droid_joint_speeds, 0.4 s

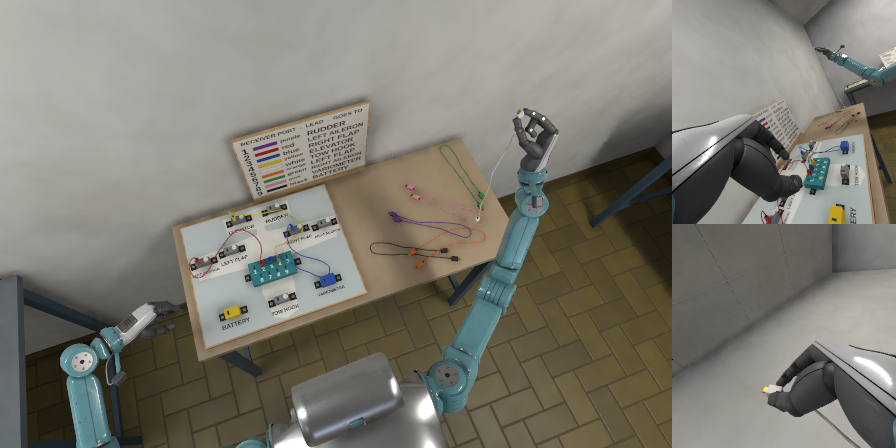R joints 75 53 7 72 116 -17 14, 548 -565 595, 59 56 59, 26 -82 52, 3, tips 16 34 125, 15 60 126, 7 45 63. L joints 105 83 -69 91 144 -73 -34, 470 349 282, 5 -54 -84, -60 66 -46, 16, tips 15 -25 124, 15 -68 125, 7 -44 74. Torso joints 225. Base. Camera 94 21 1356, 41 -13 -90, -33 -94 -2

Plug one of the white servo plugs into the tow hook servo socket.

[0.88, -0.01, -0.57, -0.50, -0.25, -0.10, 0.20, 1.00, 0.000, -0.002, -0.001, 0.000, 0.000, 0.000, 0.000, 0.000, 0.000, 0.00, -0.01, 0.00, 0.00, -0.01, 0.00, 0.01, 0.84, 0.000, 0.000, 0.000, 0.000, 0.000, 0.000, 0.000, 0.000, 0.000, 0.000, 0.000, 0.000, 0.000]
